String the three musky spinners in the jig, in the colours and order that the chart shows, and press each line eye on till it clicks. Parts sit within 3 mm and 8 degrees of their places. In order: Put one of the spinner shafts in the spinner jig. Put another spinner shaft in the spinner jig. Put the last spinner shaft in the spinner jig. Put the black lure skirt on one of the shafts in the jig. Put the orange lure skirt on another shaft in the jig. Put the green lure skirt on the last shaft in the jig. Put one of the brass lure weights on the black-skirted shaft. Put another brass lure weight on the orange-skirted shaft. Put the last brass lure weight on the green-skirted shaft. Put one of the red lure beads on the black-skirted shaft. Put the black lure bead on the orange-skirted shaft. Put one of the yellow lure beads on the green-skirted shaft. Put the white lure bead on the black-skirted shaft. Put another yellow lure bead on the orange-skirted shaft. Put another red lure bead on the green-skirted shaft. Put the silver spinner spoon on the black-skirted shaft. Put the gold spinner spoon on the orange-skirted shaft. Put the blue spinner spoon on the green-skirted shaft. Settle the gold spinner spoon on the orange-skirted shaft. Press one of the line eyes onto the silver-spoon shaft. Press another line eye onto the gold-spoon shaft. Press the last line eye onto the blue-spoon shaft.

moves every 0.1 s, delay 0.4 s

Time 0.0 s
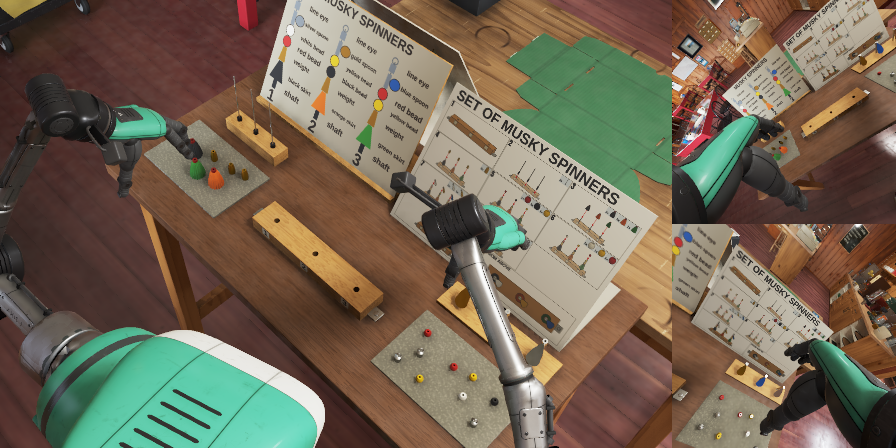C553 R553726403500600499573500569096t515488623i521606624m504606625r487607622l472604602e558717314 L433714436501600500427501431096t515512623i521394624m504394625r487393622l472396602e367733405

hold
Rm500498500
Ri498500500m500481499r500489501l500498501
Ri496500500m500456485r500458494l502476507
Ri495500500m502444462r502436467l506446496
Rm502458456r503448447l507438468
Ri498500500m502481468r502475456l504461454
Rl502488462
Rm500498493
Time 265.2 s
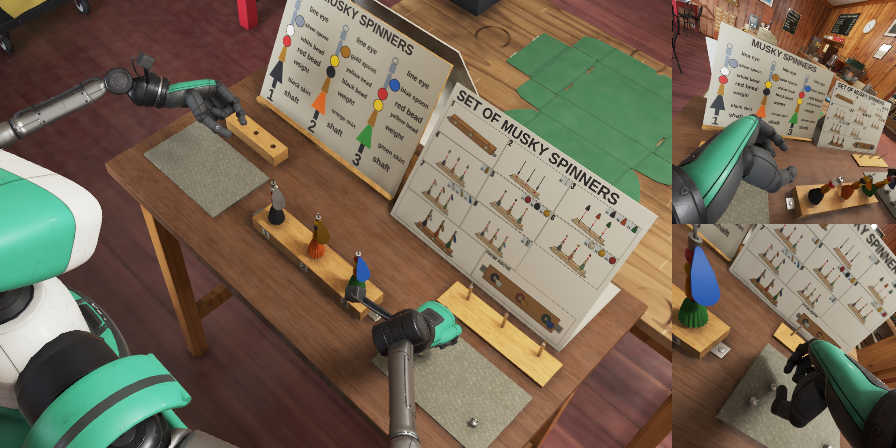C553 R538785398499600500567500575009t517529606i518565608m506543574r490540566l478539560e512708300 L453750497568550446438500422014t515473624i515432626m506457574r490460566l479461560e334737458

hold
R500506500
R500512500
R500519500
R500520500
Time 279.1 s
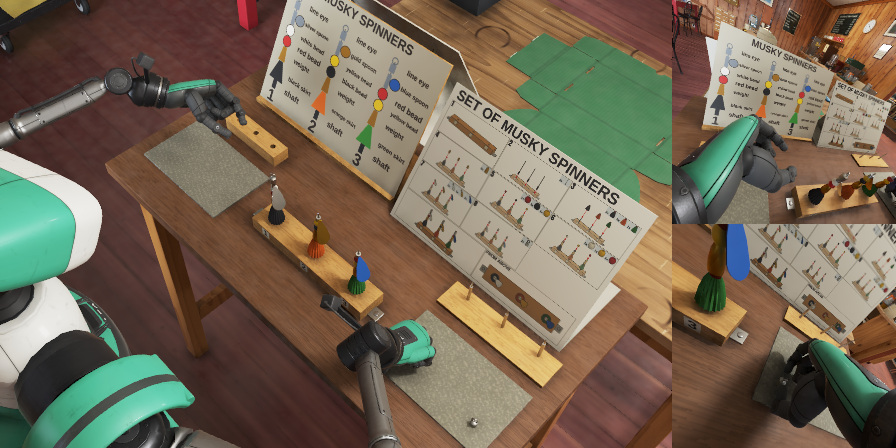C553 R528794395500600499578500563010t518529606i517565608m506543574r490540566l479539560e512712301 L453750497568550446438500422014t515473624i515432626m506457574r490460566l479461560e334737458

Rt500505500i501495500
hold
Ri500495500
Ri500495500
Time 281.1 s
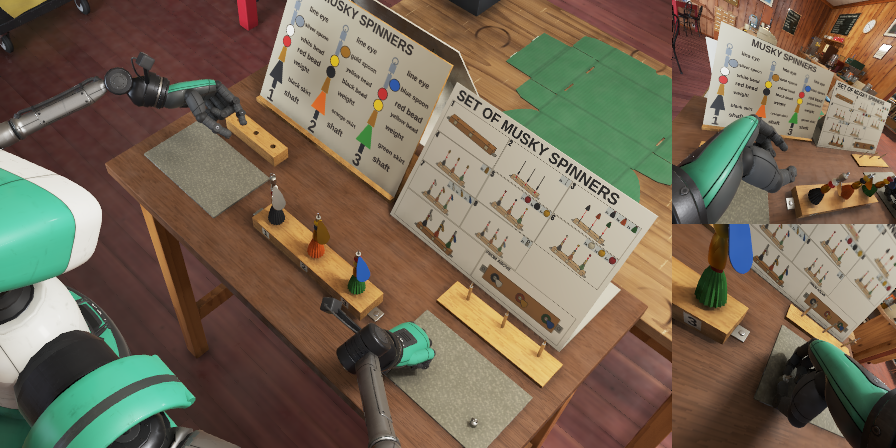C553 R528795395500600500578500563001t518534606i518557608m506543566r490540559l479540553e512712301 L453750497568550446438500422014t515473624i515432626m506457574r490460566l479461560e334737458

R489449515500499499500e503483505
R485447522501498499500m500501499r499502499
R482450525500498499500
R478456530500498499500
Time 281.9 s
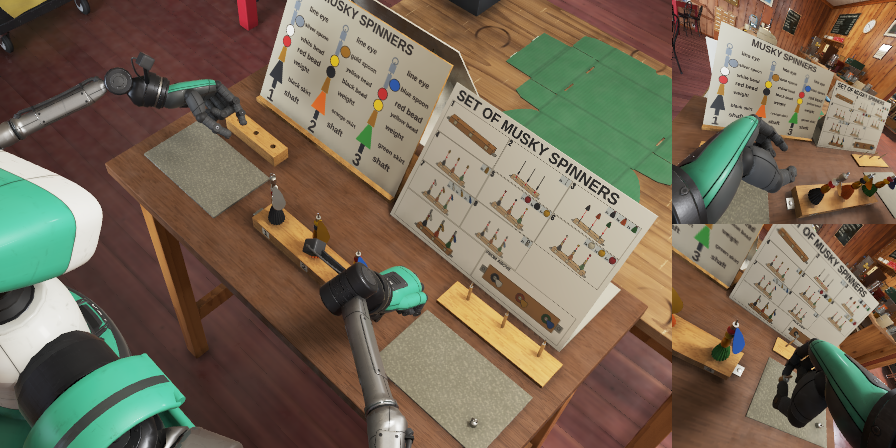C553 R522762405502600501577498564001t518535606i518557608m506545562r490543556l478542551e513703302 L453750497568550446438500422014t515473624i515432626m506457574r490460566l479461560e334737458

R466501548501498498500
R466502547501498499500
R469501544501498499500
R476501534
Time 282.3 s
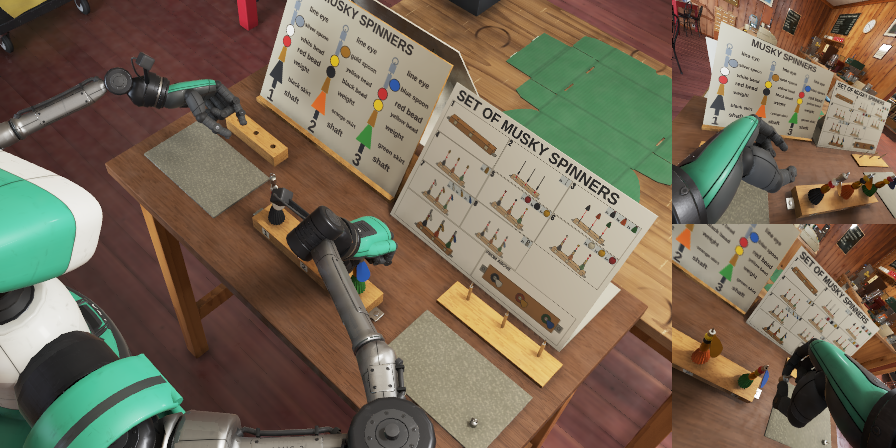C553 R510754422504600501575497566001t518535606i518557608m506545562r490543556l478542551e515699320 L453750497568550446438500422014t515473624i515432626m506457574r490460566l479461560e334737458

R483501522501499499500
R492501510
R498500503
hold
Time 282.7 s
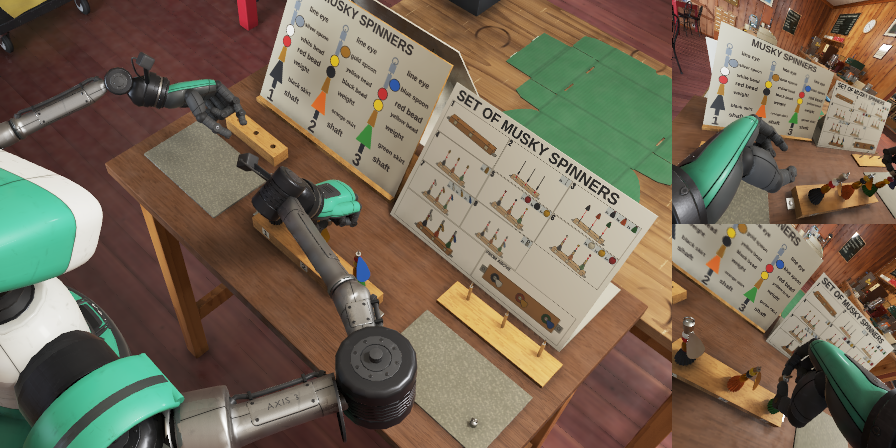C553 R497755441505600501573495568001t518535606i518557608m506545562r490543556l478542551e512700343 L453750497568550446438500422014t515473624i515432626m506457574r490460566l479461560e334737458

hold
hold
R498501501
R497502502
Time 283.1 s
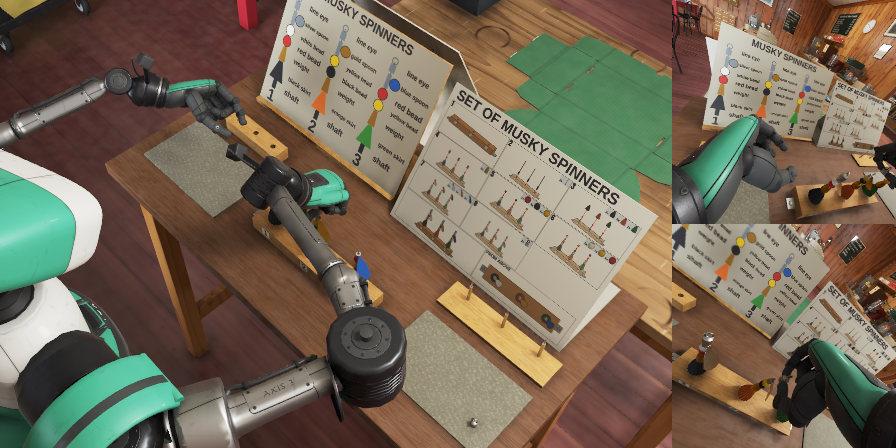C553 R495755445506600502572494569001t518535606i518557608m506545562r490543556l478542551e510700349 L453750497568550446438500422014t515473624i515432626m506457574r490460566l479461560e334737458

R496502503
R496502503
R497503503
R498504502
R499505500
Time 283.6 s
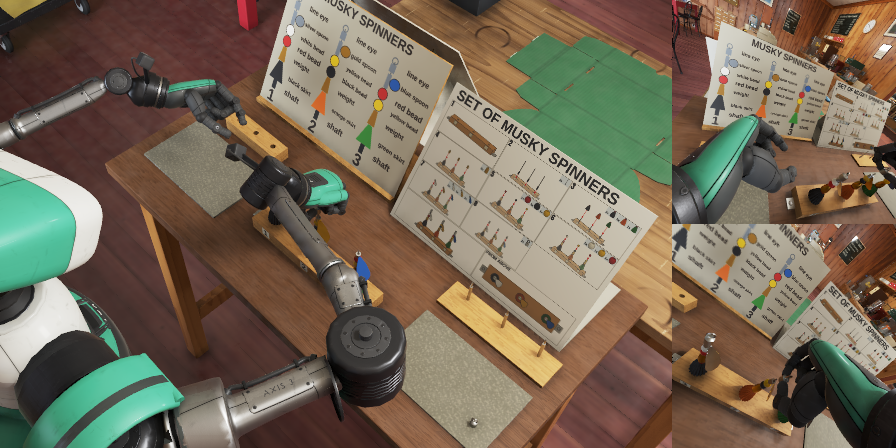C553 R494755446506600502572494569001t518535606i518557608m506545562r490543556l478542551e510700350 L453750497568550446438500422014t515473624i515432626m506457574r490460566l479461560e334737458

R500505500
R500505500
R500505500
hold
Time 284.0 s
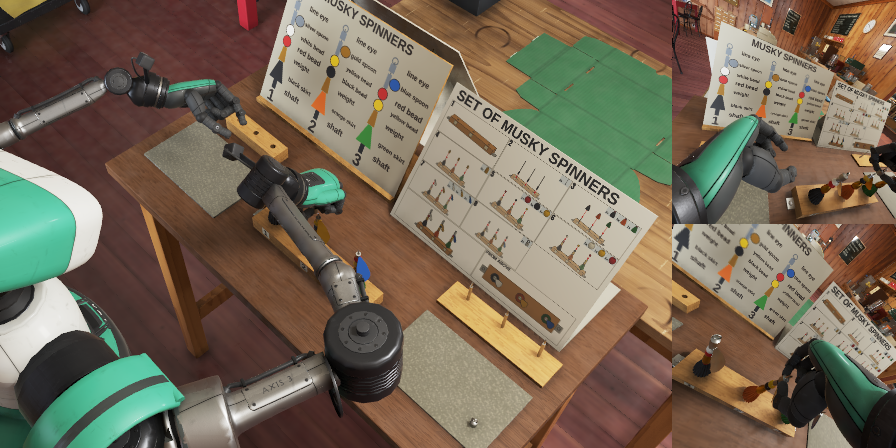C553 R493757447506600502572494569001t518535606i518557608m506545562r490543556l478542551e509701351 L453750497568550446438500422014t515473624i515432626m506457574r490460566l479461560e334737458

hold
hold
R500501500t499509496i502489493m500500501r500499501
R500503500t501516492i504484489
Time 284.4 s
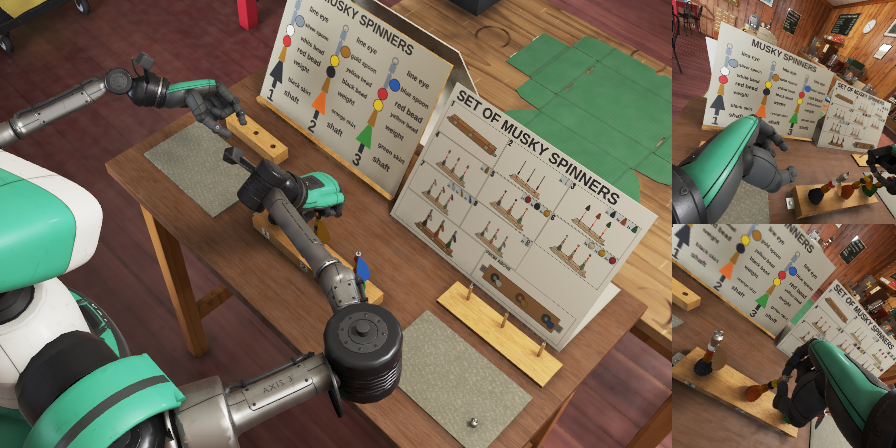C553 R493759447506600502572494569001t518535606i518557608m506545562r490543556l478542551e509702352 L453750497568550446438500422014t515473624i515432626m506457574r490460566l479461560e334737458

R500505500t501517491i504483488
R500506499t501518491i504482488r500501500
R500506499
R500508499r500501499
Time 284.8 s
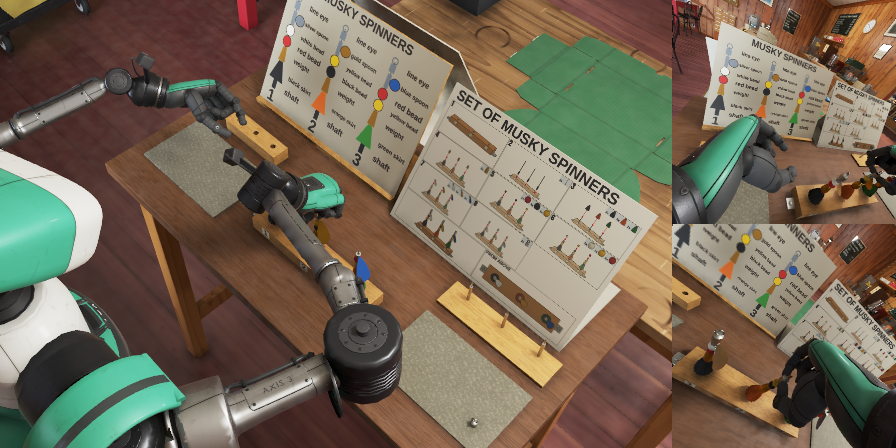C553 R493760447506600502572494569001t518535606i518557608m506545563r490543556l478542551e509702352 L453750497568550446438500422014t515473624i515432626m506457574r490460566l479461560e334737458

R501510499
hold
R501509499
hold
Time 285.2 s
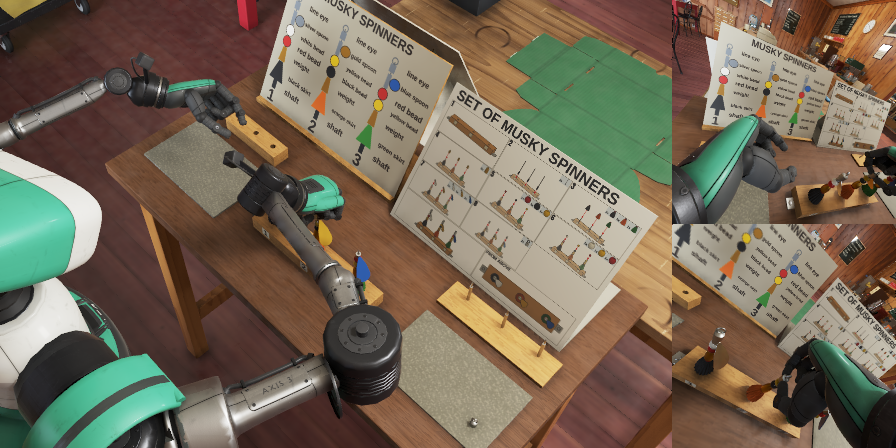C553 R493761447506600503572493569001t518535606i519557608m506545563r490543556l478542551e509703352 L453750497568550446438500422014t515473624i515432626m506457574r490460566l479461560e334737458

hold
hold
hold
hold
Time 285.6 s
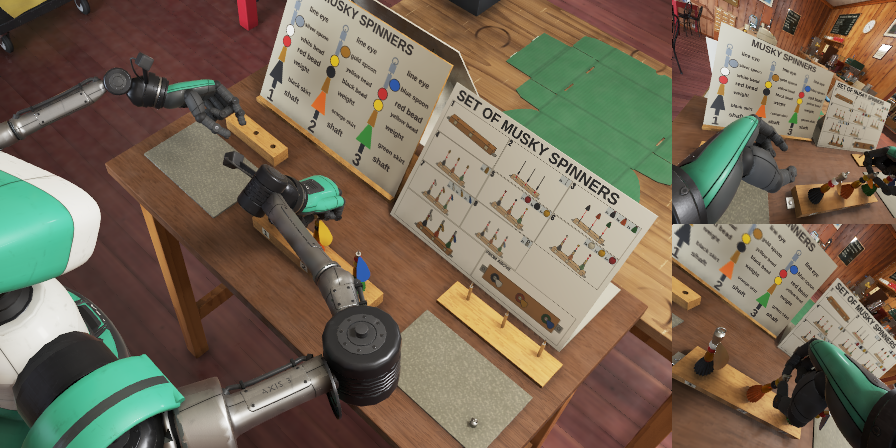C553 R493761447506600503572493569001t518535606i519557608m506545563r490543556l478542551e509703352 L453750497568550446438500422014t515473624i515432626m506457574r490460566l479461560e334737458

hold
R500510499
R500511499
R500511498
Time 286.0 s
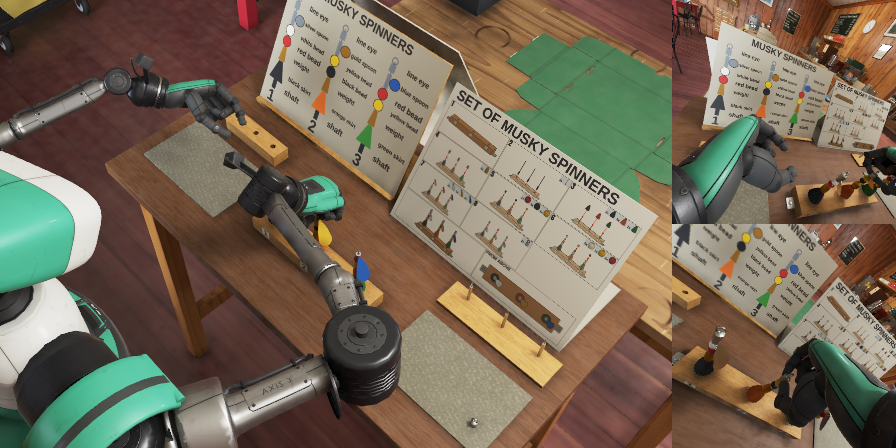C553 R493761447506600503572493569000t517536605i519556607m506545563r490543556l478542551e509703352 L453750497568550446438500422014t515473624i515432626m506457574r490460566l479461560e334737458

hold
hold
Rt503517491i503483491m500500499
R501507499
R501502499
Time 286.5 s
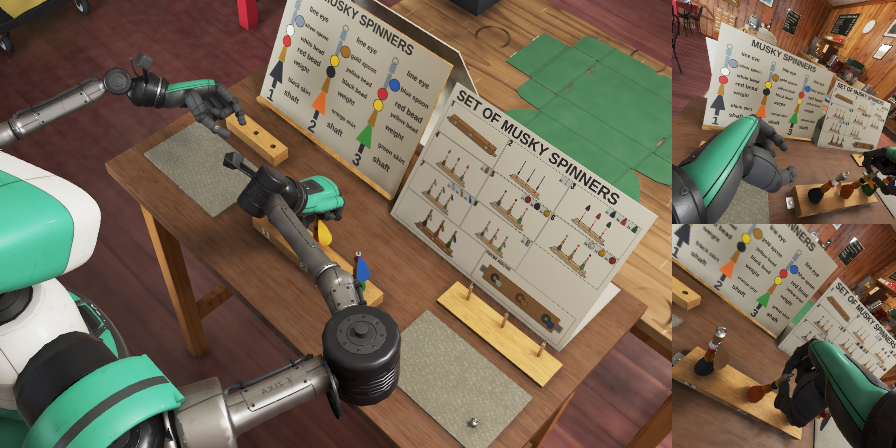C553 R493761447507600504572493569000t517536605i519556606m506545563r490543556l478542551e509703352 L453750497568550446438500422014t515473624i515432626m506457574r490460566l479461560e334737458

R501499499
R500496499t502513493i502488494
R500496499t501505498i501495498
Rt500499500i500500499
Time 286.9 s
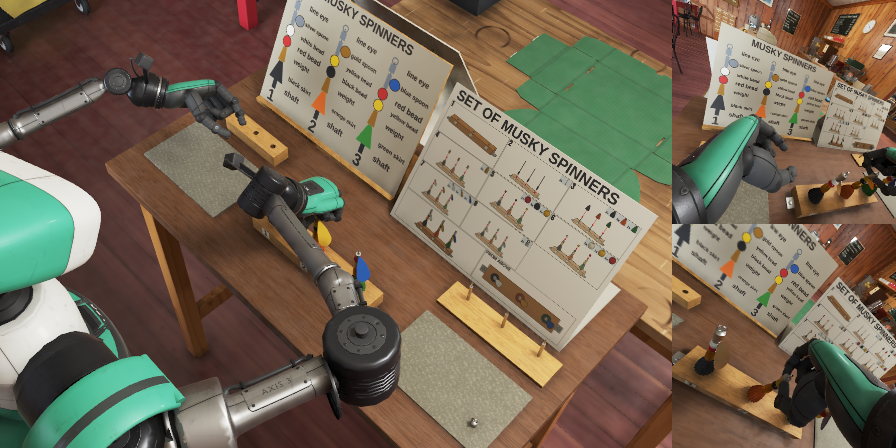C553 R493762447506600503572493569000t517536605i519555605m506545563r490543556l478542551e509704352 L453750497568550446438500422014t515473624i515432626m506457574r490460566l479461560e334737458

Rt500499500i501501498
Rt500498500i500501498
Rt500498500i500501499
Rt500495501i499505500m500499502r500499501l500499501
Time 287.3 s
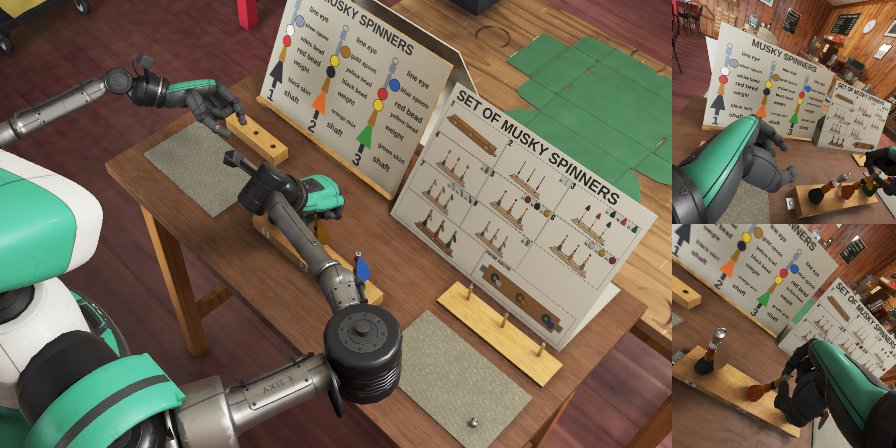C553 R493761447506600502572494569000t517535606i519556608m506545562r490543556l478542551e509703352 L453750497568550446438500422014t515473624i515432626m506457574r490460566l479461560e334737458

Rt500494501i498507501m500499506r500500503l500500503
Rt501496500m500500507r500499504l500499504
Rt501500500m500500506r500498507
Rm500500506l501498504
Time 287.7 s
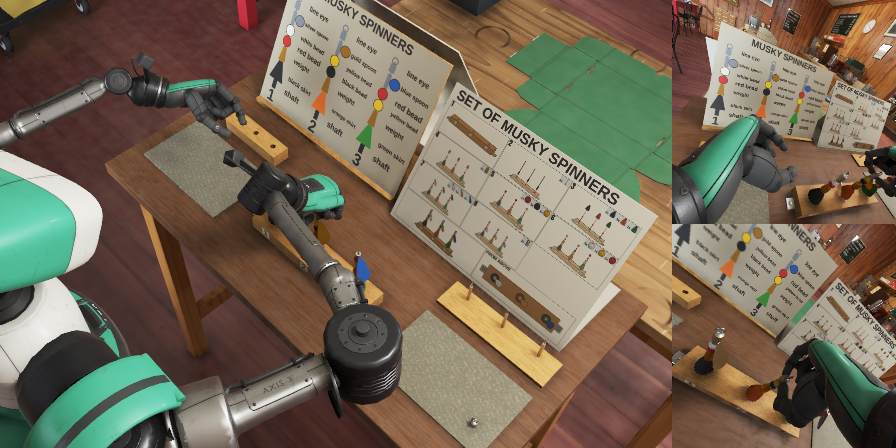C553 R493760447506600502572494569003t517533606i519558606m506545562r490543556l478542551e509703352 L453750497568550446438500422014t515473624i515432626m506457574r490460566l479461560e334737458

Rm500499505r500500503
Rr500500502l501499503
Rr500500502
Rl500500502
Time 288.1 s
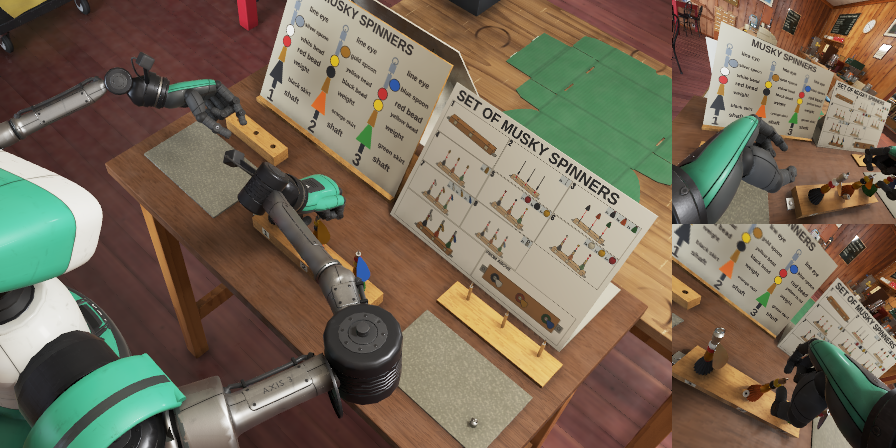C553 R493760447506600502572494569011t518528607i518565607m506544569r490542560l478541555e509703352 L453750497568550446438500422014t515473624i515432626m506457574r490460566l479461560e334737458

R500499500t500499500i500501501
R500495500500499501500
R500490500499497501500
R500482500499495503500
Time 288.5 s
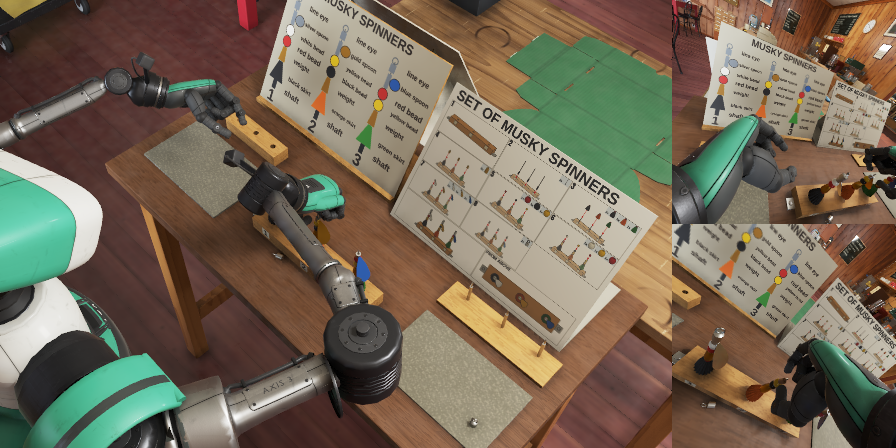C553 R493760447506600502572494569010t518529607i518565607m506543574r490541565l479539558e509703352 L453750497568550446438500422014t515473624i515432626m506457574r490460566l479461560e334737458

R500477501499494504500
R500479501499495504500
R500485501499497502500
R500492500499498501500
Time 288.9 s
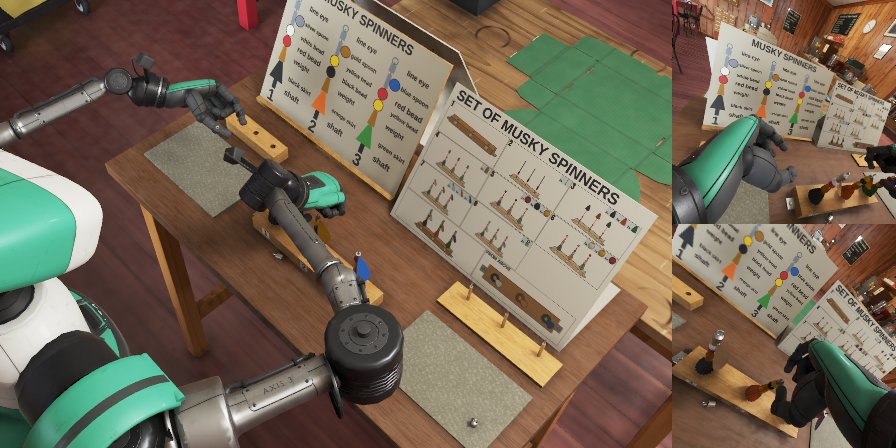C553 R493758447505600501571495571011t518529607i518566608m506543574r490541566l478539560e509702351 L453750497568550446438500422014t515473624i515432626m506457574r490460566l479461560e334737458

R499497500
hold
hold
R498506499
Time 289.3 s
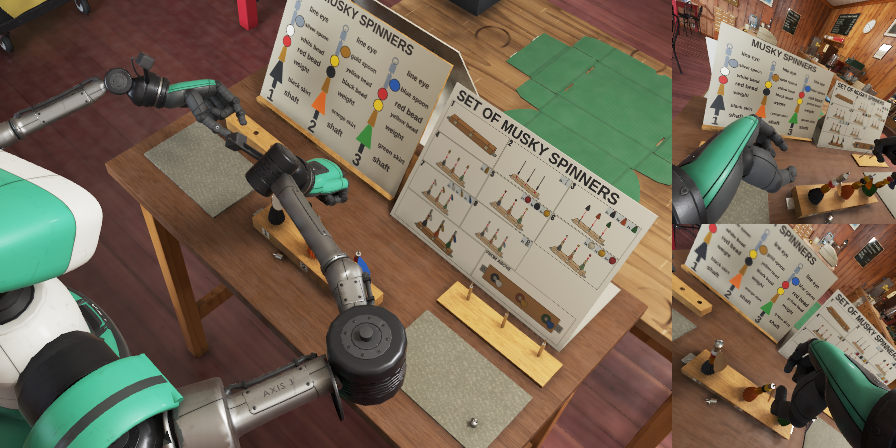C553 R493750447500600500566499575011t518528607i518566608m506543574r490541566l478539560e510699349 L453750497568550446438500422014t515473624i515432626m506457574r490460566l479461560e334737458

R496512499
R495516499
R495517499
R495517499
R495514499
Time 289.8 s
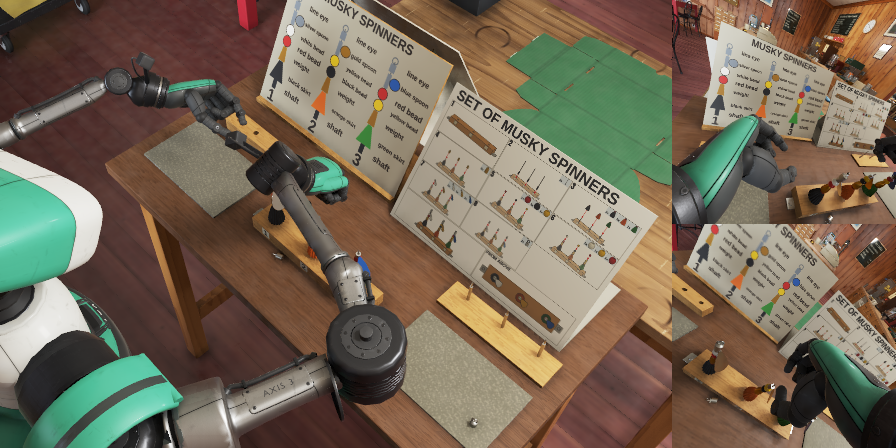C553 R492751447500600500566500575011t518528607i518566608m506543574r490541566l478539560e510699349 L453750497568550446438500422014t515473624i515432626m506457574r490460566l479461560e334737458

R497508499
hold
R500500500
Rt500503500i500497500
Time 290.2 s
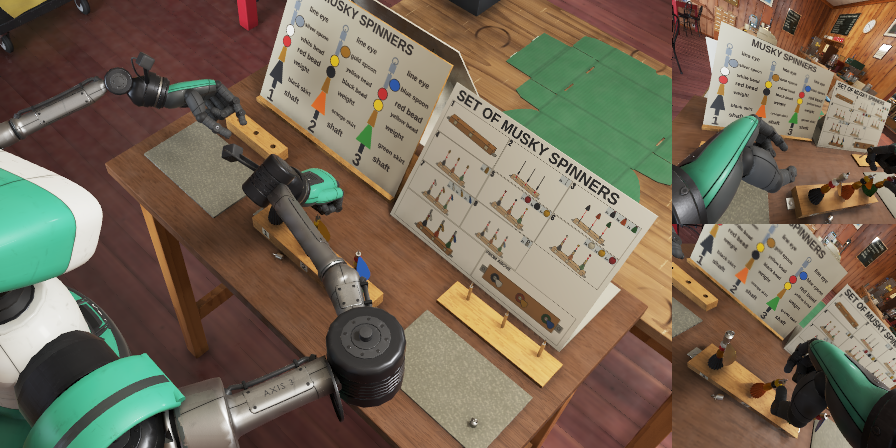C553 R490758447500600500566500575011t518528607i518566608m506543574r490541566l478539560e509702350 L453750497568550446438500422014t515473624i515432626m506457574r490460566l479461560e334737458

Rt500505500i501494500
hold
Ri501494500
Ri501494500
Rt499501500i500494500
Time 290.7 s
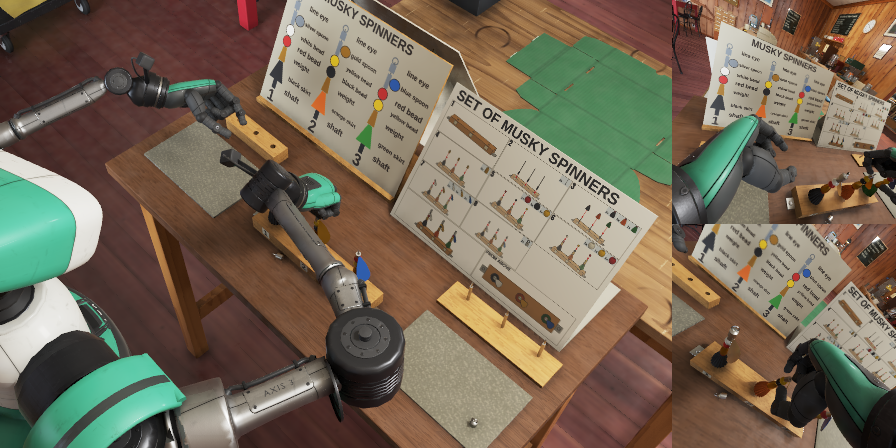C553 R489760447500600500566500575010t518529607i518565608m506543574r490541566l478539560e509703350 L453750497568550446438500422014t515473624i515432626m506457574r490460566l479461560e334737458

Rt500502500i500494500
Rt500503499i500495499
Rt500504499
Rt500504500
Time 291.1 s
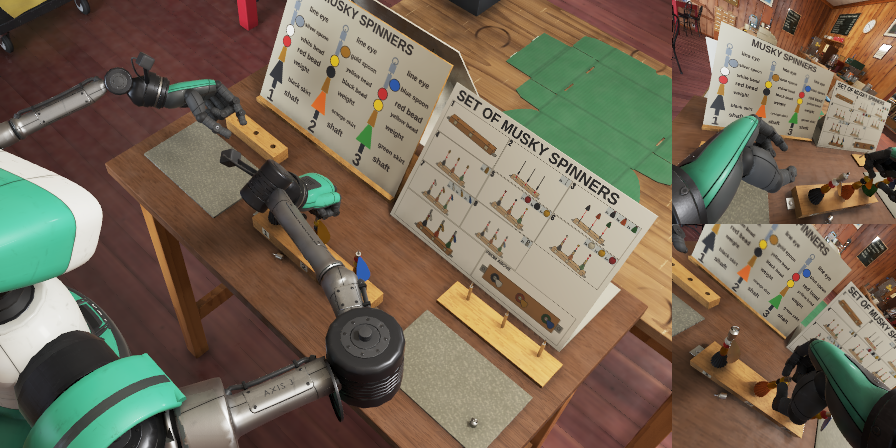C553 R489760447500600500566500575002t518534607i519558609m506543574r490541566l478539560e509703351 L453750497568550446438500422014t515473624i515432626m506457574r490460566l479461560e334737458

Rt500503500
Rt500504500
Rt500504500
Rt500500499
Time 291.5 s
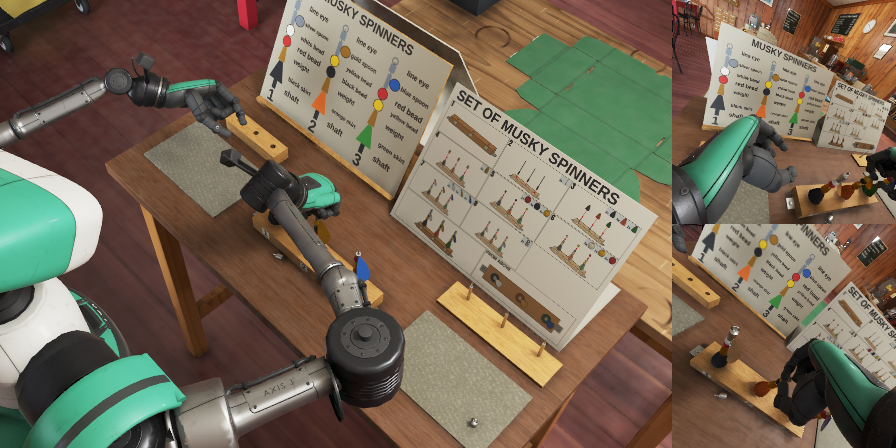C553 R489760447500600500566500575000t518536606i519552608m506543574r490541566l478539560e509703351 L453750497568550446438500422014t515473624i515432626m506457574r490460566l479461560e334737458

Rt501502498i501497498m500500499r500500499l501500499
Rm500500497r500500497l501500497
R502500500t501503499i501496498
R504500500t500502499i500497499m500500497r500500497
R505500501m500500497r500501498l500501498
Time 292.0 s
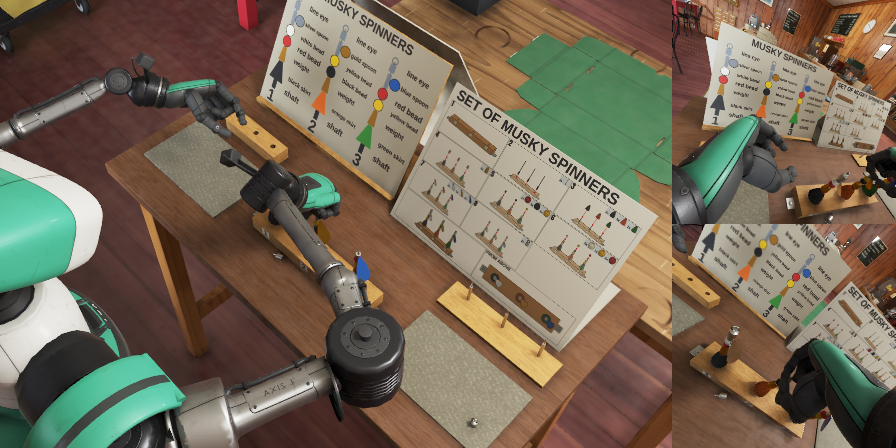C553 R489760447500600500566500575000t517539606i519552608m506543574r490541566l478539560e509703350 L453750497568550446438500422014t515473624i515432626m506457574r490460566l479461560e334737458

R505500501t500502499i500498499r500501498
R505499501
R505499500
Rt500502499
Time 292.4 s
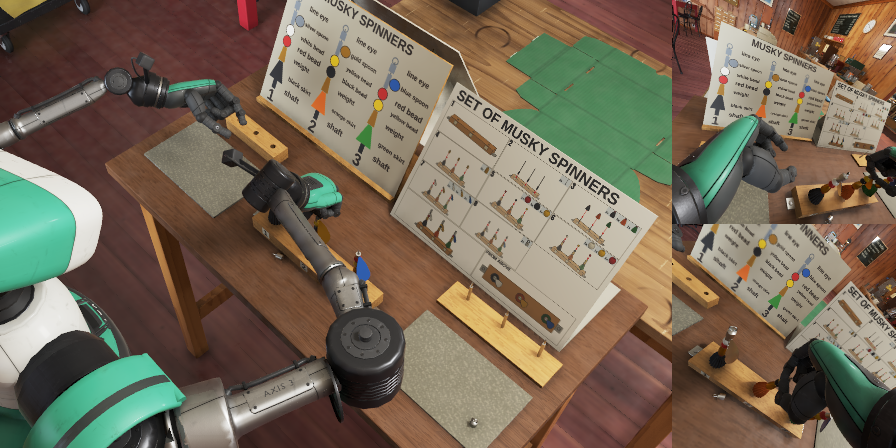C553 R490760447500600500566500575000t518539606i519551608m507543570r490541562l479539557e509703350 L453750497568550446438500422014t515473624i515432626m506457574r490460566l479461560e334737458

R501500500
hold
hold
Rt500501499i500499499
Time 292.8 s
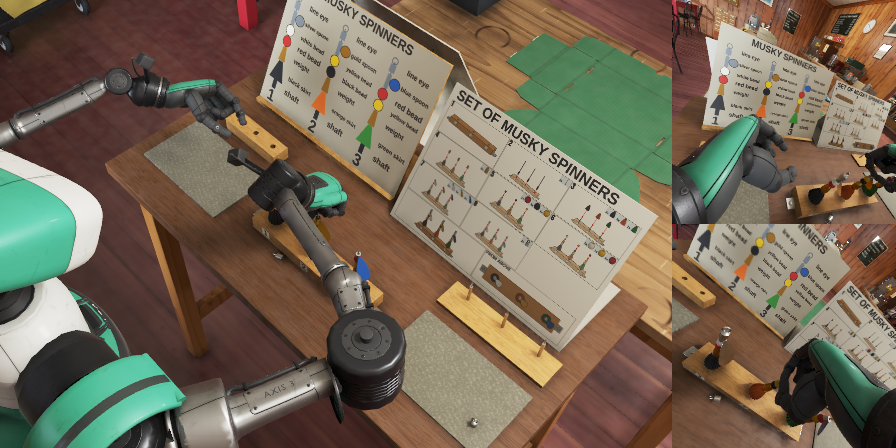C553 R492760447500600500566500575000t518539606i519551608m507544569r490541561l479540555e510703350 L453750497568550446438500422014t515473624i515432626m506457574r490460566l479461560e334737458

hold
R500502500
R500504500
R500505500
R500505500
R500506499t501508496i501493496
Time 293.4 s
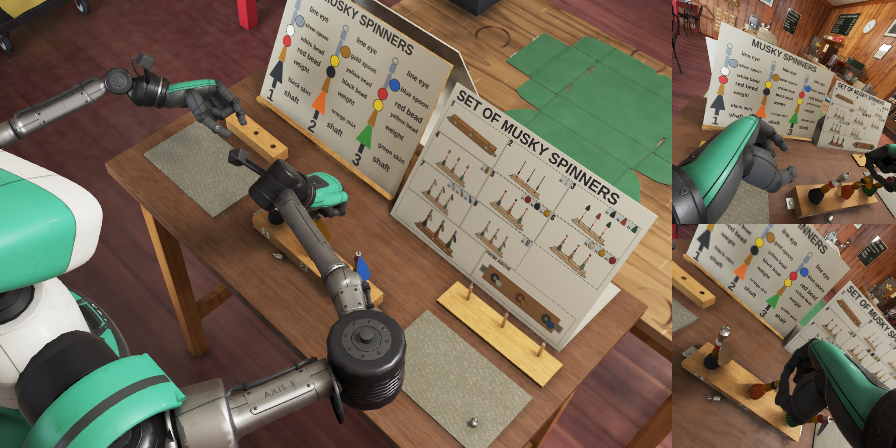C553 R492760447500600500566500575000t517539606i519551607m507544569r490541561l479540555e510703350 L453750497568550446438500422014t515473624i515432626m506457574r490460566l479461560e334737458

R500507499t502514492i503487491m500500499r500500499l500500499
R500507499t503518490i504484489m500500497r500500497l500501498
Ri502485490
Ri503485490m500500497r500501497l500501498
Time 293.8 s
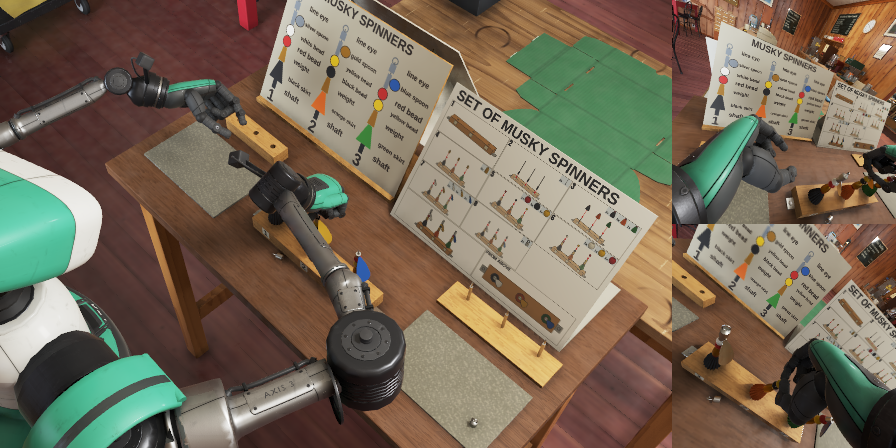C553 R492761448500600500566499575000t517539605i519551607m507544569r490541561l479540555e510703350 L453750497568550446438500422014t515473624i515432626m506457574r490460566l479461560e334737458

Rm500501497l500501498
Rr500501498
R501508499
R501510499m500501499r499501499l500500499
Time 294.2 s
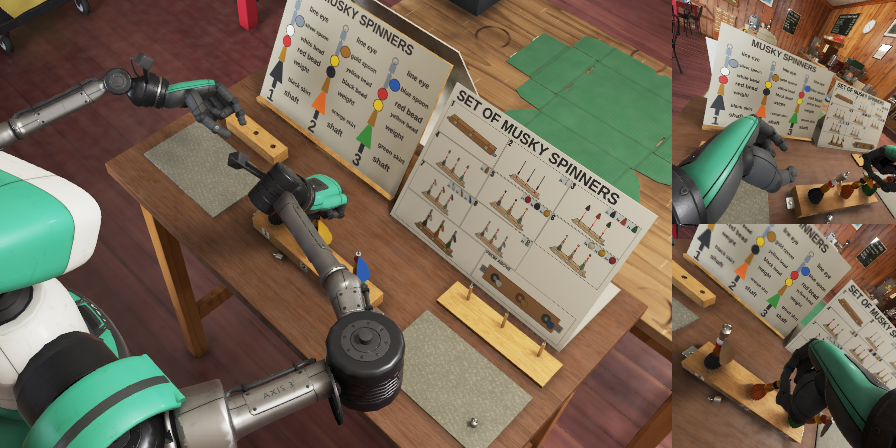C553 R492761448500600501566499575000t517540605i520550606m507544566r490541558l478541553e509704350 L453750497568550446438500422014t515473624i515432626m506457574r490460566l479461560e334737458

hold
hold
R500506499
R500503499
R500499499
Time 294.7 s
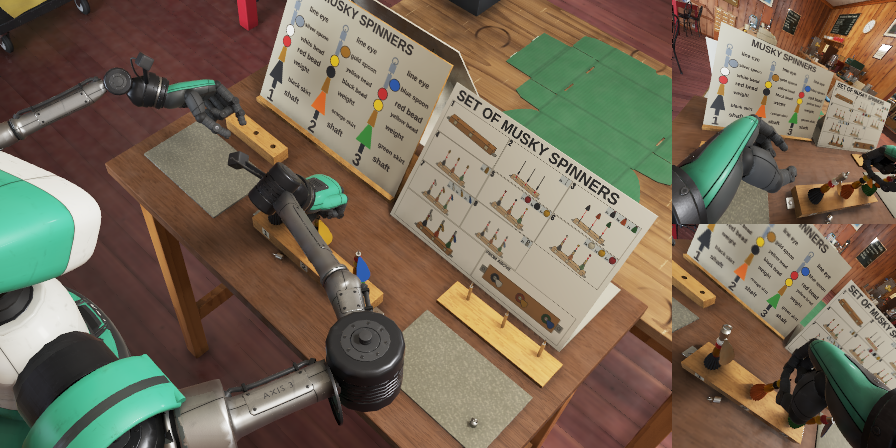C553 R492761448500600501566499575000t517540605i520550606m507545563r490543556l478542551e510704350 L453750497568550446438500422014t515473624i515432626m506457574r490460566l479461560e334737458

R501496499
Rt503510493i502491493m500499502r500499502l500499501
R500497500500501500500t501499499i499504499m500499504r501496504l501498505
Rt501490501i498514501m500499510r500498508l501497506
Rt501489502m500499508r500499507l501498506
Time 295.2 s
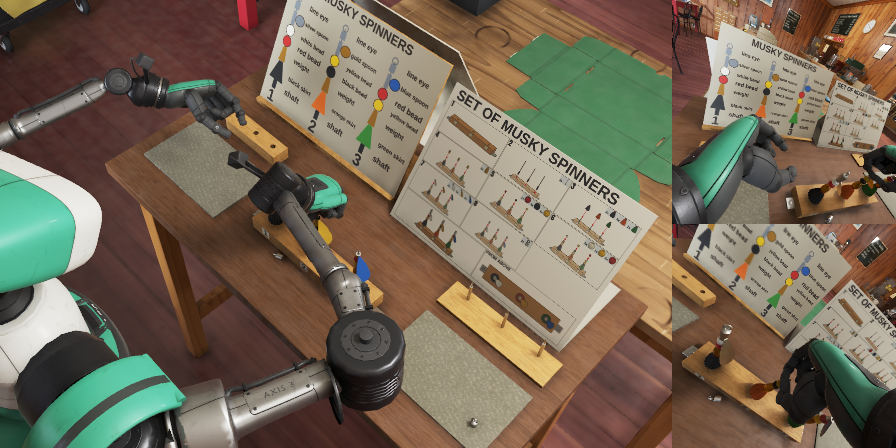C553 R492761447500600500566500575000t517541605i520550607m507545563r490543556l478542551e510703350 L453750497568550446438500422014t515473624i515432626m506457574r490460566l479461560e334737458

Ri498510501
Rt500496500m500500502r500500502
Rm500500502r500500502l500500502
hold
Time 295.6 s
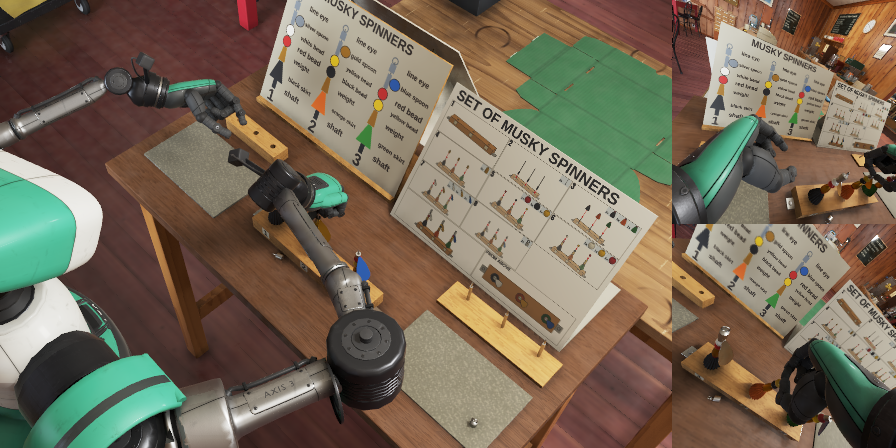C553 R492760447500600500566500575000t517539605i519554606m507544567r490540560l478540555e509703350 L453750497568550446438500422014t515473624i515432626m506457574r490460566l479461560e334737458

hold
R500501500501500502500
R501502499503501504500
R502503499506502506500
R503503499509503508500
